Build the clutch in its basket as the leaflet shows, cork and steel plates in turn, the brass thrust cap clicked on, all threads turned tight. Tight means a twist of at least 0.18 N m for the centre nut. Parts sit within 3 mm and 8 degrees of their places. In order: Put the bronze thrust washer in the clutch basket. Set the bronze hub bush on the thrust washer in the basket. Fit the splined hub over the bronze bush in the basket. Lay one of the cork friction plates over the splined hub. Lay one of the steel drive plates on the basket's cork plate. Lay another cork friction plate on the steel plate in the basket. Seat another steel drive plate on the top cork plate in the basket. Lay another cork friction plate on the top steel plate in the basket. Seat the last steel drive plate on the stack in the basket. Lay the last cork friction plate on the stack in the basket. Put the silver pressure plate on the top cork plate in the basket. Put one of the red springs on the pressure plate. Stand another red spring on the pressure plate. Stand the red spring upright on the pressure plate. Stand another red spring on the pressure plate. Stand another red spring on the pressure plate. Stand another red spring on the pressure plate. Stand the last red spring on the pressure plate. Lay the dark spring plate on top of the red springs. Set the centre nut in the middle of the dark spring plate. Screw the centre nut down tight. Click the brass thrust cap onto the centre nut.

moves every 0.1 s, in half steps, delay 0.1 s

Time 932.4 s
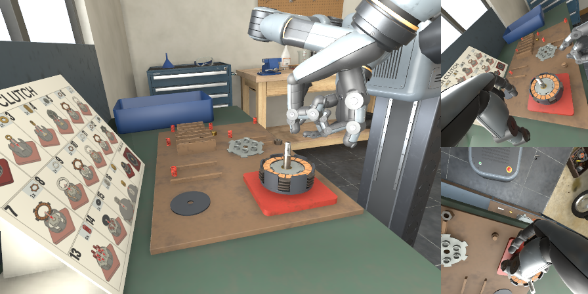C522 R548548394413550504547584472004t525528624i525562624m506535576r488533568e534488472 L535530338499600500577501436045t517496623i527412625m506456575r487460567e638502329

R425512599470550457500
R424510600470550457500
R424510603470550457500e518516667
R426512604470550457500e537508656
R424512603470550457500e551502642
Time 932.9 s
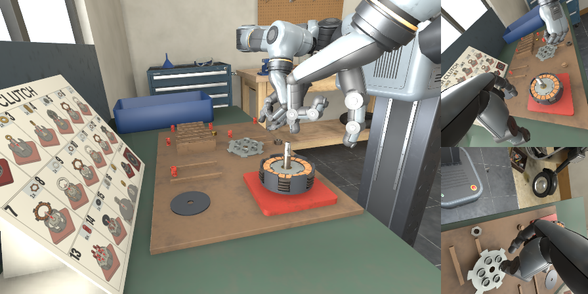C522 R528552422448583518551548429004t525527624i525561624m506535576r488533568e529496517 L535530338499600500577501436045t517496623i527412625m506456575r487460567e638503329

R427512600471548458500e559492620
R429512597472546461500e561486599
R440510582475540466500
R450506565481532473500
R468508546487522480500
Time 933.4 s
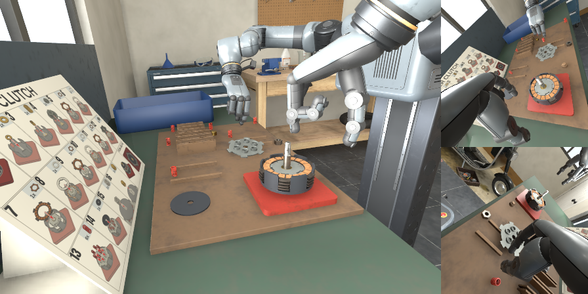C522 R511555447489599507525510404004t525527624i525561624m506535576r488533568e543494547 L535530338499600500577501436045t517496623i527412625m506456575r487460567e638502329

R478504529491514488500
R489504514495506494500
R496502505500502497500
hold
hold
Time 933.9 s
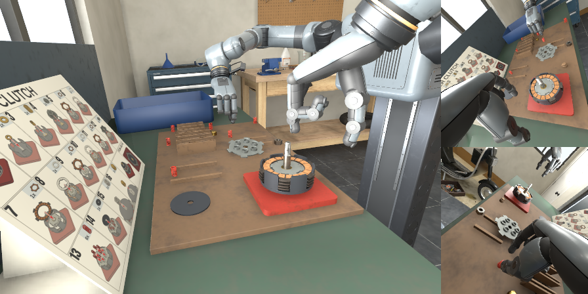C522 R506557454500600500514500401004t525527624i525561624m506535576r488533568e547494551 L535530338499600500577501436045t517496623i527412625m506456575r487460567e638502329

hold
Lt500502500i500498500
Lt500506501i501492501
Lt500512500i501487500
Lt500514498i501488499
Lt501511498i501491498
